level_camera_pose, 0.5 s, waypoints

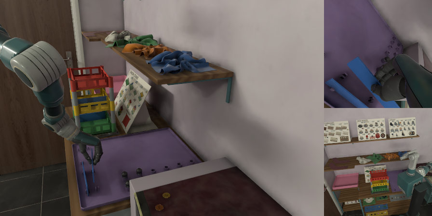R -270 578 843, 9 98 -15, 88 -1 47, 0, tips 16 39 124, 21 55 126, 4 52 126, -13 49 122, -28 50 109. Base. Camera 679, 0 38 92, 100 -1 0
R432644461509598485588499547000t500500500i500500500m500500500r500500500l500500500 B500500500

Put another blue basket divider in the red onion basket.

R428612492517599498563491577000t500516494i499491496m500495498r501499500l500499500
